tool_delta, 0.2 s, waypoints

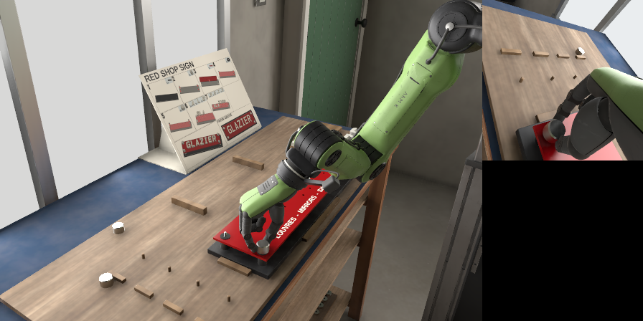R 42 511 655, 0 100 0, -98 0 -17, 3, tips 8 34 124, 22 60 125, 7 44 72, -10 42 64. Base. Camera 579, 0 45 89, 100 -1 0

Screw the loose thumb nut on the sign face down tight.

R500499499500500500497t509509497i495490496m500500498r500500499 B500500500
